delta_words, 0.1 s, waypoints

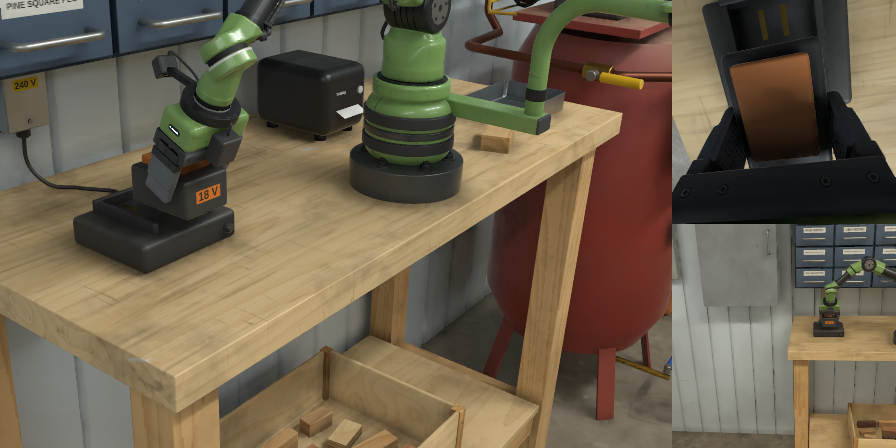R -172 372 964, -34 91 25, 61 0 80, 72. Camera 1377, 1 41 91, 100 -3 0

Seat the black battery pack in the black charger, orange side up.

R left 9 down 14 away 6 tipaway 0 close 10
